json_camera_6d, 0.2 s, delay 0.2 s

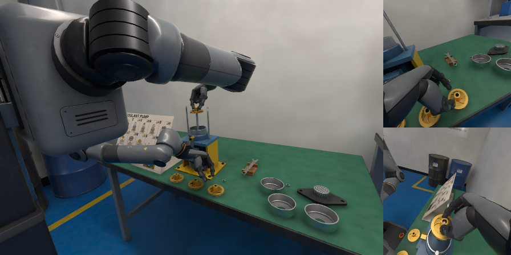R 26 -99 851, -19 98 -5, -75 -12 65, 5, tips 17 31 123, 25 61 125, 6 45 63, -14 43 56. L 64 193 716, 39 92 1, -60 26 -75, 13, tips 17 -26 124, 25 -66 125, 6 -44 75, -13 -40 67. Base. Camera 456, -8 -96 -27
{"right": {"position": [0.026, -0.099, 0.851], "rotation": [-0.629, -0.163, -0.760, -0.752, -0.116, 0.648], "gripper": 0.005, "thumb": [0.017, 0.031, 0.123], "index": [0.025, 0.061, 0.125], "middle": [0.006, 0.045, 0.063], "ring": [-0.014, 0.043, 0.056]}, "left": {"position": [0.064, 0.193, 0.716], "rotation": [0.695, -0.291, -0.658, -0.603, 0.263, -0.753], "gripper": 0.013, "thumb": [0.017, -0.026, 0.124], "index": [0.025, -0.066, 0.125], "middle": [0.006, -0.044, 0.075], "ring": [-0.013, -0.040, 0.067]}, "base": [0.000, 0.000, 0.000]}

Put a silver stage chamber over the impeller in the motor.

{"right": {"position": [0.027, -0.074, 0.859], "rotation": [-0.631, -0.163, -0.759, -0.751, -0.118, 0.650], "gripper": 0.000, "thumb": [0.019, 0.043, 0.120], "index": [0.024, 0.049, 0.120], "middle": [0.006, 0.045, 0.063], "ring": [-0.014, 0.043, 0.056]}, "left": {"position": [0.086, 0.211, 0.721], "rotation": [0.643, -0.269, -0.717, -0.671, 0.253, -0.697], "gripper": 0.012, "thumb": [0.016, -0.026, 0.124], "index": [0.025, -0.066, 0.125], "middle": [0.006, -0.044, 0.074], "ring": [-0.013, -0.040, 0.067]}, "base": [0.000, 0.000, 0.000]}
